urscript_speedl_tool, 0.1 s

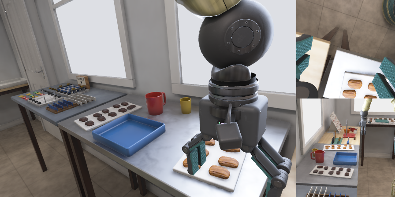R 108 245 253, 0 100 0, -74 0 67, 109. Base. Camera 391, -4 32 95, 99 12 0

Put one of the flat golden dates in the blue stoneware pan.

speedl(in_tool([-0.110, 0.087, 0.006, 0.00, 0.00, -1.25]), a=5)
rq_move(99)
set_base([0.000, 0.000, 0.00])
